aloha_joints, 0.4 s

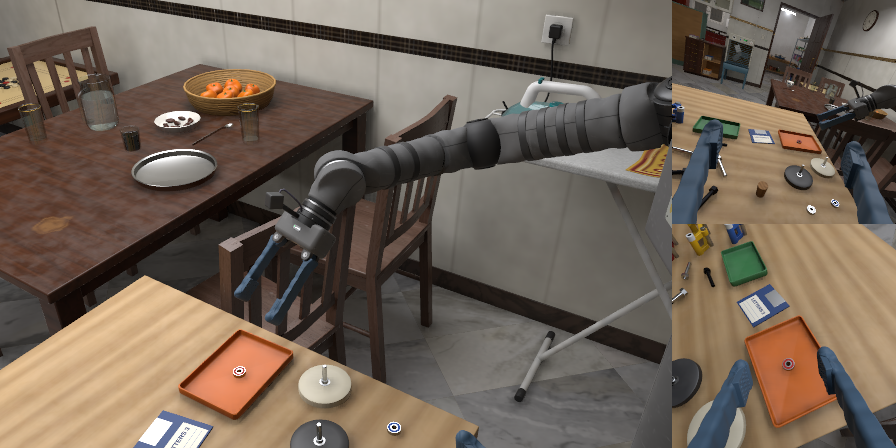R joints 64 27 -67 77 -124 56 -22, 731 -30 929, 48 56 -67, 76 -65 0, 70. L joints -18 34 39 120 -92 66 -61, 466 396 1054, 81 -59 -7, -58 -81 13, 124. Camera 507 769 1583, 10 -85 -52, -99 -11 -1
[-0.309, 0.590, 0.686, 2.103, -1.612, 1.151, -1.062, 1.00, 1.126, 0.467, -1.162, 1.340, -2.172, 0.969, -0.378, 0.57]

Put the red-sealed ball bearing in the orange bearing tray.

done
